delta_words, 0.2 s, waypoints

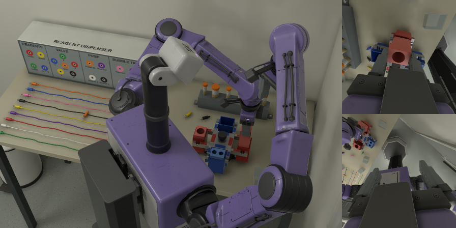R 255 854 837, 0 100 0, 50 0 -86, 94. L 246 1224 1096, 4 99 11, -27 11 -96, 50. Base. Camera 1414, -2 72 69, 100 2 0

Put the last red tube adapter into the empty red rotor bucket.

R right 0 L down 7 tipaway 0 close 11 B500500500
